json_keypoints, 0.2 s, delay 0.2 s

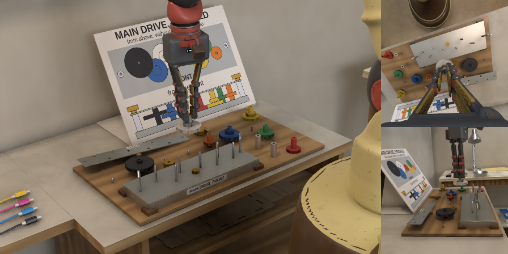R 566 -156 156, 1 -1 -100, 53 85 0, 11. Camera -222 885 732, 54 -72 -43, -81 -59 -3
{"arm": {"points": [565.5, -155.3, 276.1, 557.9, -169.2, 156.1, 574.5, -142.8, 156.1]}}

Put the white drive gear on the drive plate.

{"arm": {"points": [545.6, -89.7, 270.2, 540.5, -97.7, 150.2, 551.1, -80.7, 150.3]}}
